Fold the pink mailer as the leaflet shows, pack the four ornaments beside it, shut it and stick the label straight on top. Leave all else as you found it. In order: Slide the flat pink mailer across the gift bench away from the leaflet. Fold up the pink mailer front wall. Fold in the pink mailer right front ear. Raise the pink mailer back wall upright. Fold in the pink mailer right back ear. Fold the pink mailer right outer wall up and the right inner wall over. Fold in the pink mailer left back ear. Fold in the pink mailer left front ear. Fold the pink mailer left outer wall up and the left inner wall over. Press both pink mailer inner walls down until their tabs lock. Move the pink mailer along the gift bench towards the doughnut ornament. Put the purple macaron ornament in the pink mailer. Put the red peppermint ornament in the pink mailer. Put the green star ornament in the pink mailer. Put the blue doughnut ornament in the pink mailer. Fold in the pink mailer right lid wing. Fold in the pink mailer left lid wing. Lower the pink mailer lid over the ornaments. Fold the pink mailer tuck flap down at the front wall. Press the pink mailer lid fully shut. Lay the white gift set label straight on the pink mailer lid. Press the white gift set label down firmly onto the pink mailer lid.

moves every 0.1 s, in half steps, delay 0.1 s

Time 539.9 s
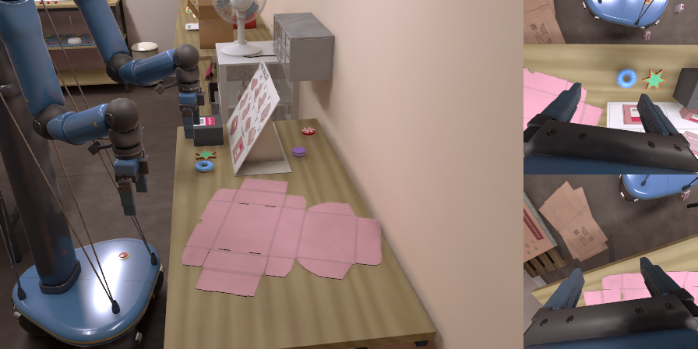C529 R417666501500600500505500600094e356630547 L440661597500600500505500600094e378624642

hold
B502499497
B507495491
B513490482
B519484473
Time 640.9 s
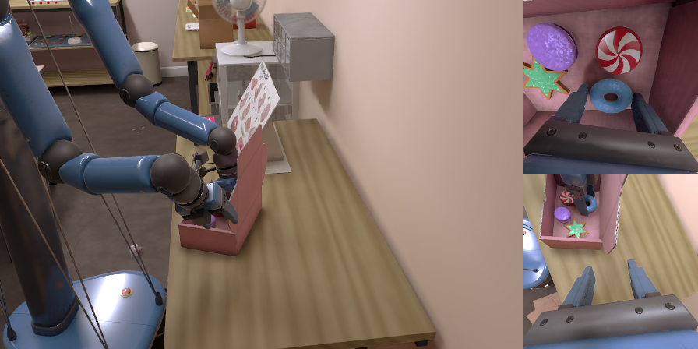C529 R473661474534580551594470484056e385627484 L479701537517598489551500586074e403623585

R520512496526524509500
R520514496524526509500
R520514496524526508500
R520514496526526507500
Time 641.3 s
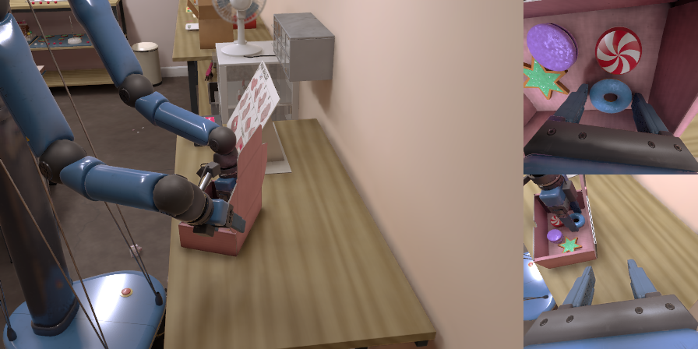C529 R477663473538572558591480464056e387626481 L479701537517598489551500586074e403623585

R520514496526526509500
R522514496524526509500
R520514496524524508500
R512508498515514503500
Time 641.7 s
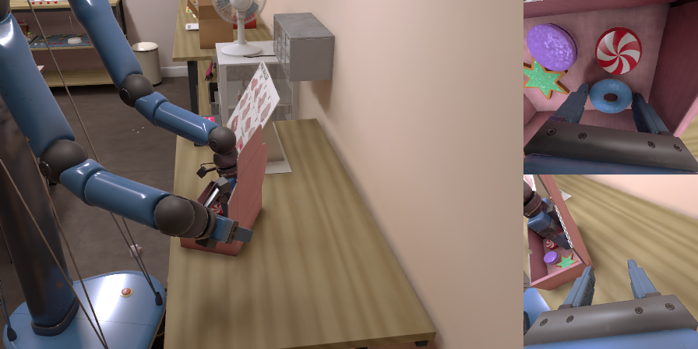C529 R482667472546563563583496444056e389625479 L478701537517598489551500586074e403623585

hold
hold
R498500500
R501502504 L500502500
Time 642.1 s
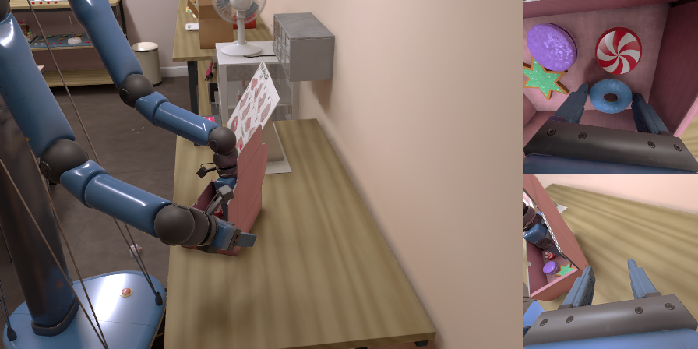C529 R484669472550558564578503437056e389624479 L478701537517598489551500586074e403623585

R514516520 L500508500
R521528535500498498500 L500514500
R492518534496498493500 L500512500
R458504527495498487500
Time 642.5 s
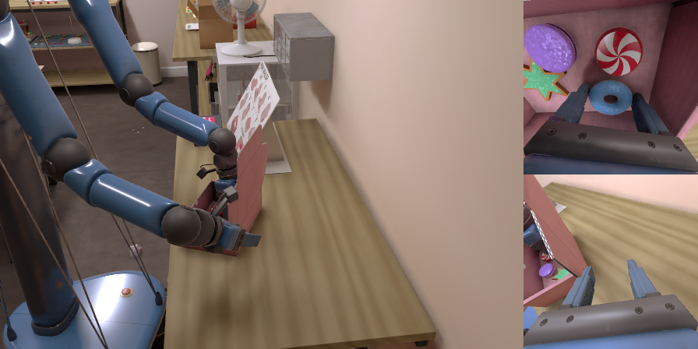C529 R486672477550558565578502438056e390624480 L478702537518598489551500586074e404623585

R447496531498494488500
R455490541499488494500
R476482554500478502500
R494474560502472510500
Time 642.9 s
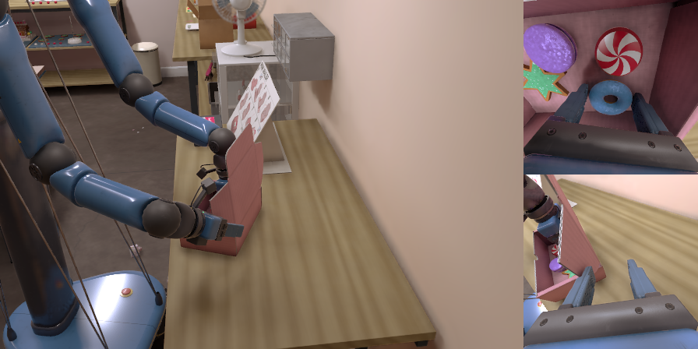C529 R475671485550556566582495443055e379630487 L478702537517598490551500586074e404623585

R510464559504474511500
R517460556504478509500
R521458553503482506500
R519460547502482502464
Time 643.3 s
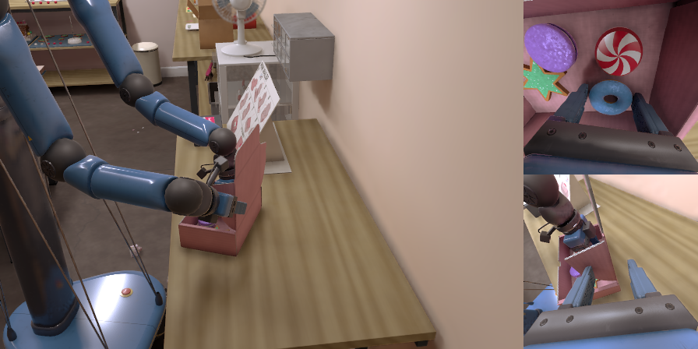C529 R477663497532558575591501459056e385628487 L478702537517598490551500586074e404623585

R508478531499478494500
R498494513495478487500
R496502503498486488500
hold
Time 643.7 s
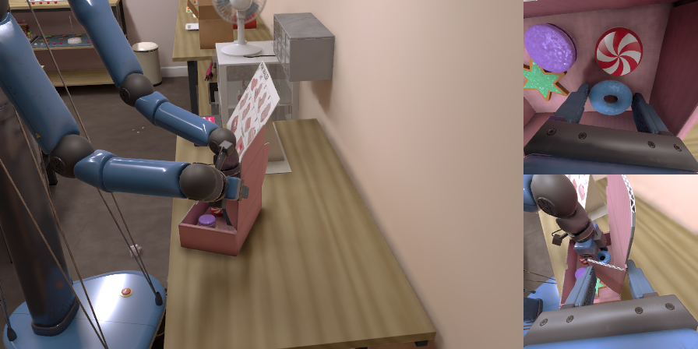C529 R478659503524558578596495474045e390626487 L478702537517598490551500586074e404623585

hold
R502502498500500500490
R502502498500500500490
R502502498500500500493
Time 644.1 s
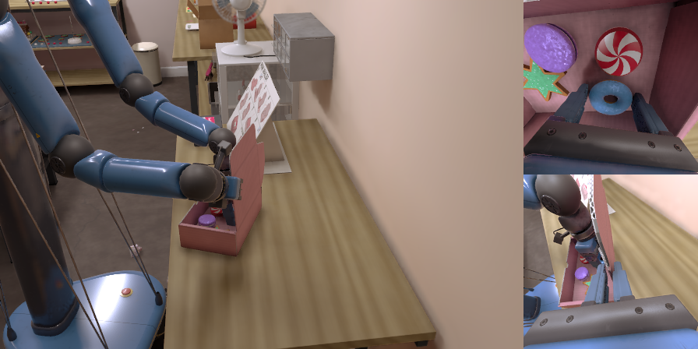C529 R478658503524557579597494475010e390626487 L478702537517598490551500586074e404623585

R502502498500502500495
R504502499500502500500
hold
hold
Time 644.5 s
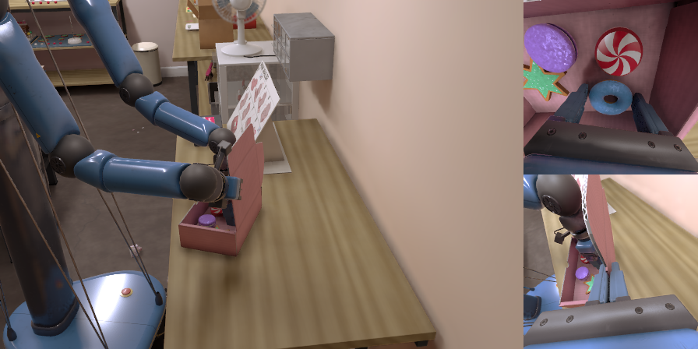C529 R478658503523557579597494476007e391626487 L479702537518598490551500586074e404623585

hold
L491466504
L481420506
L481396508
L483396516498498498460
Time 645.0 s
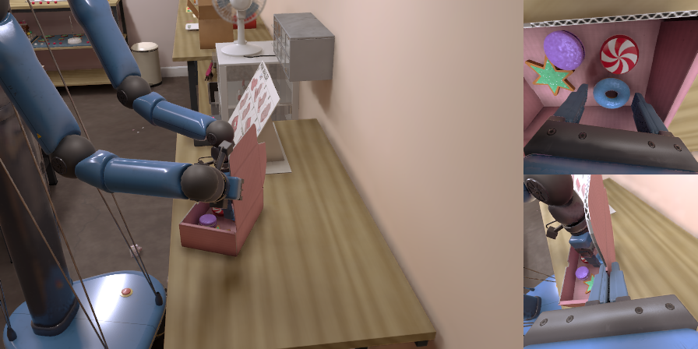C529 R478658503523557579597494476007e391626487 L477693537517598489551500586074e400625587

R502502500501500504500 L501420545492490500460
R506500499502500508500 L523448575484484501460
R508500498502500510500 L536468591480480502500
R506498499502500510500 L541478596480480502460
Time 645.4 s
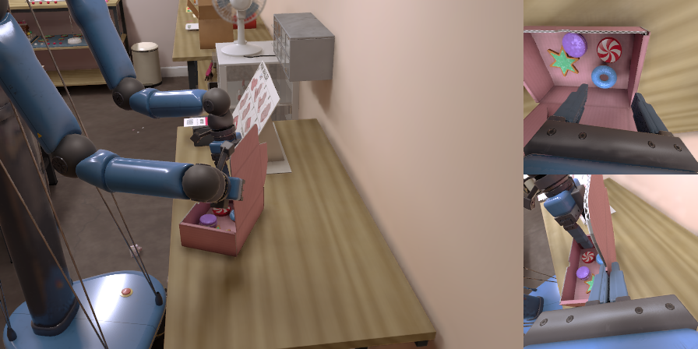C529 R479658502522557579597497476007e392625487 L477676547519597484545506589071e396629594

R506498501502498510500 L542480598480478500460
R506496501502498508500 L543478593480480500460
L557478572478484504466
R500498498500500502500 L574476543477488509500
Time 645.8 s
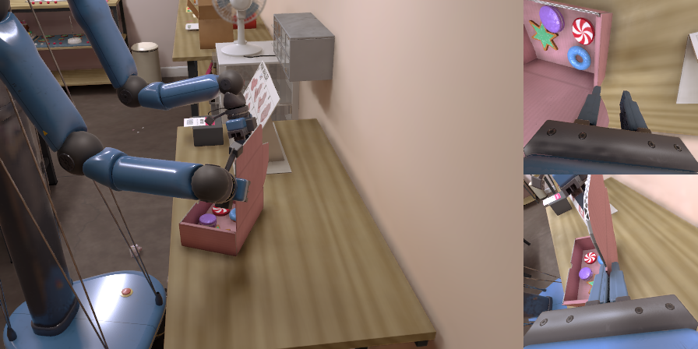C529 R480658502517557580597504476007e396623485 L486671568521593472531521593034e397629603

L583478496478496512500
L578486452476502515500
L551498419477504517500
L515506411478502514500
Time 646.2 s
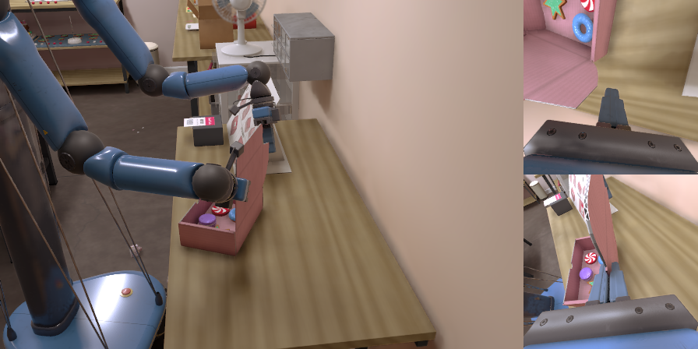C529 R480658502516557580597505476007e396622485 L503667569514588456524541588000e416620604

R498498500 L468504461480498504500
L430498516478494494500
R493496504497500496500 L411492524478490490500
R491496504496502491500 L410486499479490488500
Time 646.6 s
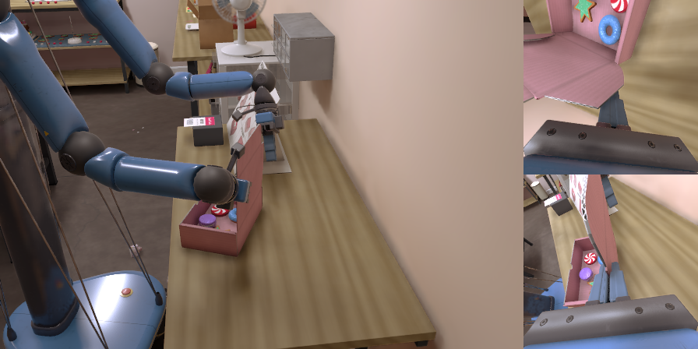C529 R480658502516557581597506477007e397622485 L499667560511581442521555581000e413622604

R486502503497504484500 L417488471482490489500
R482504502495504476500 L426494453486490491500
R476508505492504469500 L443500458493492493500
R473510507489506465500 L459506476497496496500
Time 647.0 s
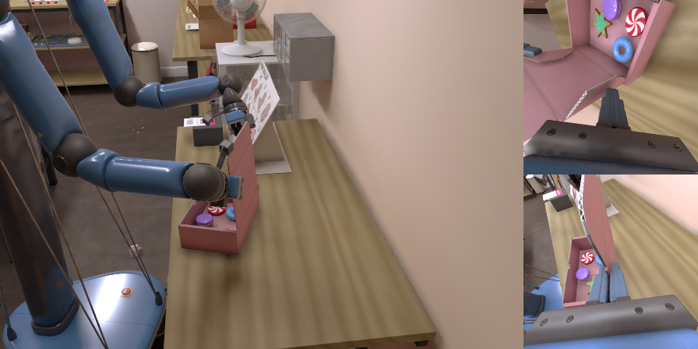C529 R477658503521557580597494479007e391626487 L482665556523571433519564575000e389632606

R469510510489504463500 L470512494
R468512512491504463500 L476520503
R470516512491504465500 L479524506
R471518510491502465500 L481524506
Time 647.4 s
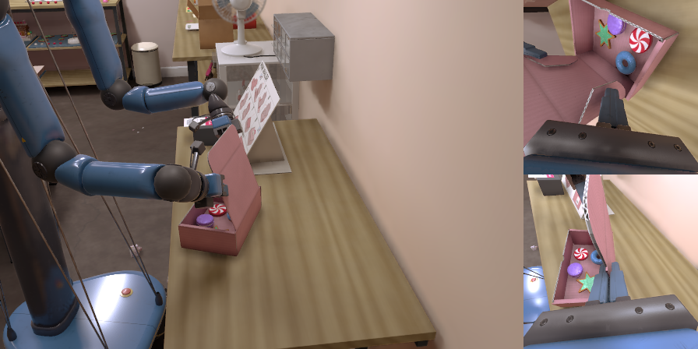C529 R470660505537555575592467479007e375632493 L475668553526570433519564574000e381634607

R473520507491500463500 L483526507
R473522507491500463500 L484520513
R475524507493502467500 L480486532500502502500
R479524508494502469500 L477448549503504504500
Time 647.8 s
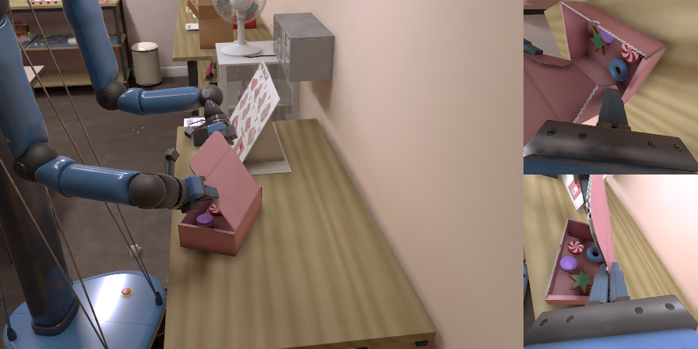C529 R464663506551548571579442482007e362635499 L471673555526570433519564574000e377634608

R481524508492500471500 L471426540505504505500
R483526505492500471500 L467422517505506505500
R485526505494500471500 L464428481505506505500
R487526505495500473500 L461440448507504505500
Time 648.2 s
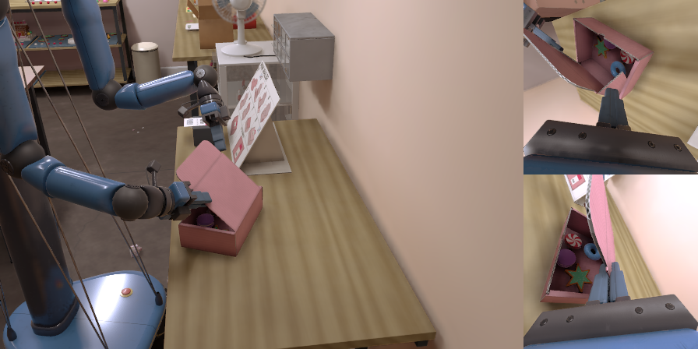C529 R460668508562539568564424486007e353635503 L464659563521572434520563575000e374635609

R492516502497500484500 L463462424507504505500
L465482413505506505500
R500502500 L466492411503506506500
L468496410503504506500
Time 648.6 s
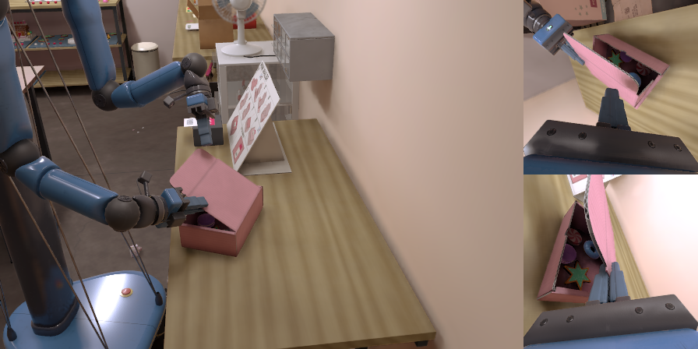C529 R458671508566533567553416488007e350635505 L456650548517576437520560578000e375635607

L468498408503504506500
L468502410503504504500
R500502500502500500500 L471522416503504504500
L477538425
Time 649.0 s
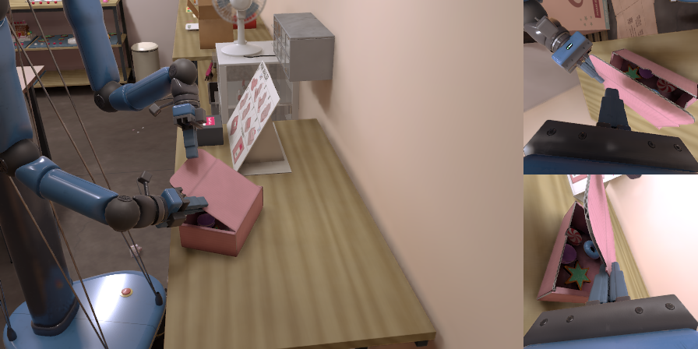C529 R458671508566533567553416488007e350635505 L448650528512579439520558579000e378634602

R500502500 L487528456
hold
L502500502
hold
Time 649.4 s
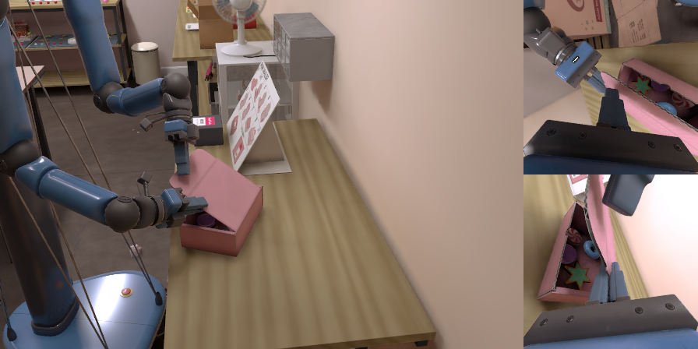C529 R458671508567533567553416488007e350635505 L445655517511579440521558579000e379634599

L498504500
L486518503499496496500
L477534507498494490500
L479546506498492488500
